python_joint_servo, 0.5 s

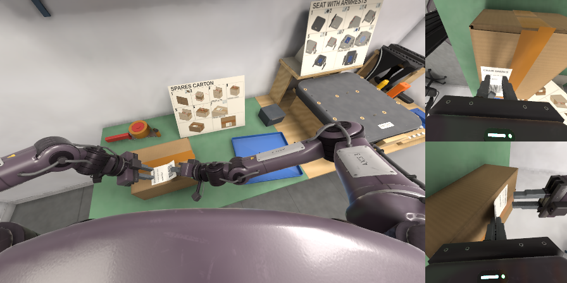R joints 67 25 -119 111 10 -22 -45, 346 162 918, 26 84 -47, -16 52 84, 0. L joints 71 95 -97 130 -47 3 47, 326 256 930, 14 -45 -88, 96 29 0, 26. Torso joints 791. Base. Head 0 57. Camera 124 2 1488, 54 0 -84, 0 -100 0
right.servo_j([1.163, 0.444, -2.077, 1.940, 0.183, -0.387, -0.784])
right.gripper.move(0.000)
left.servo_j([1.235, 1.660, -1.699, 2.274, -0.827, 0.057, 0.818])
left.gripper.move(0.026)
torso.move(0.791)
base.move(0.000, 0.000, 0.000)
head.move(-0.001, 1.000)

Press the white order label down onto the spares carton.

right.servo_j([1.155, 0.447, -2.081, 1.924, 0.190, -0.369, -0.790])
right.gripper.move(0.012)
left.servo_j([1.190, 1.598, -1.734, 2.237, -0.758, 0.010, 0.806])
